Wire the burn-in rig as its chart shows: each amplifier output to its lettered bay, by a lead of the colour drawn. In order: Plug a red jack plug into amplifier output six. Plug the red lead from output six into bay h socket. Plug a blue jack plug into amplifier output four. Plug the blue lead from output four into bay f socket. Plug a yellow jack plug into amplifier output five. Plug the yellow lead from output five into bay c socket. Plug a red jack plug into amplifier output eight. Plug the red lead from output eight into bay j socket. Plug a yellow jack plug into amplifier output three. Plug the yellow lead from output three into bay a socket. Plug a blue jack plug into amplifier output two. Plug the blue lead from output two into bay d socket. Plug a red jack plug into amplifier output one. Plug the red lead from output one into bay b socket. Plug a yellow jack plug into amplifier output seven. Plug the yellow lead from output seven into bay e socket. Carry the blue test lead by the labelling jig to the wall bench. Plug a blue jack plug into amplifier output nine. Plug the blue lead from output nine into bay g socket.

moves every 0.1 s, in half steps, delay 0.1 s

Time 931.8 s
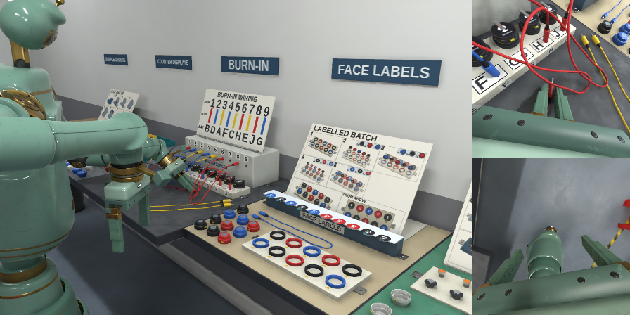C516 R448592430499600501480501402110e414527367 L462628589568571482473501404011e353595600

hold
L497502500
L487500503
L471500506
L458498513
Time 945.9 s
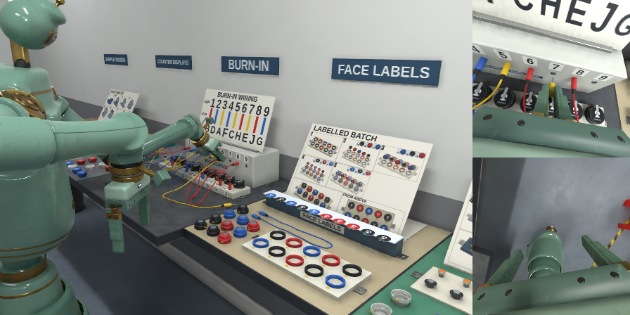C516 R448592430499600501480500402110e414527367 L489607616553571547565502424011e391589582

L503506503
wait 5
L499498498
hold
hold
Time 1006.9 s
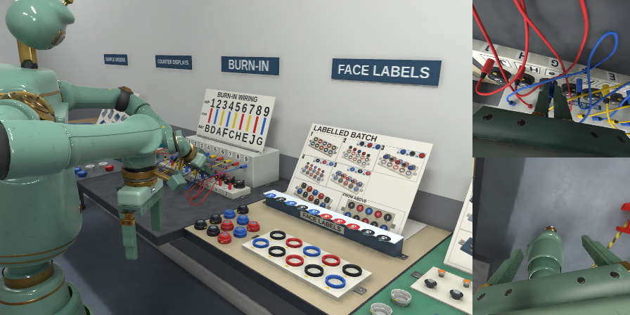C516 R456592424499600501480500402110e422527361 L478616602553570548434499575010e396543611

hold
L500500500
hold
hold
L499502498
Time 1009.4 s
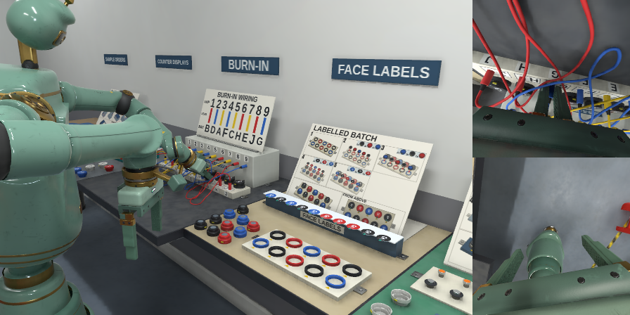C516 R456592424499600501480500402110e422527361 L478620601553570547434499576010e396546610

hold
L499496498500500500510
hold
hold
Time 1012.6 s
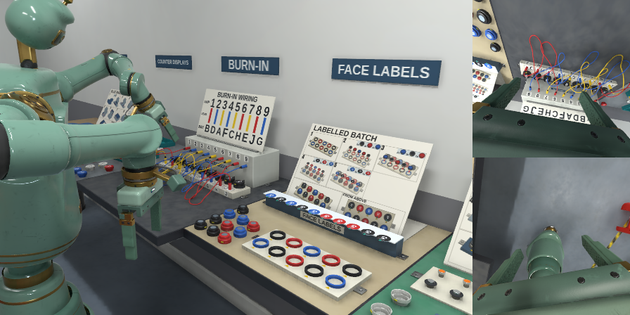C516 R456592424499600501480500402110e422527361 L443571571539586534435499576110e387509613

hold
hold
hold
hold
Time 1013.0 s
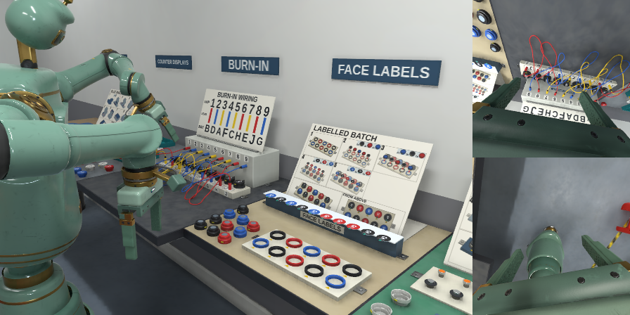C516 R456592424499600501480500402110e422527361 L443571571538586534435499576110e387509613

hold
hold
hold
hold
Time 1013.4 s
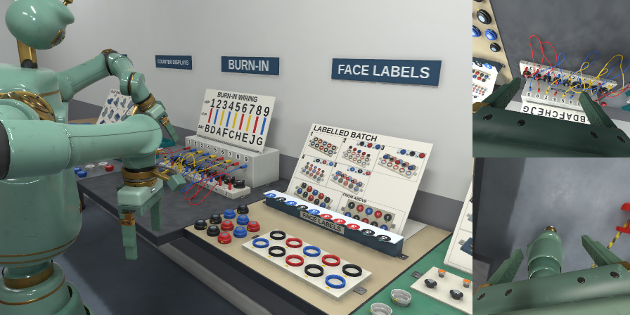C516 R456592424499600501480500402110e422527361 L443571571538586534435499576110e387509613

done
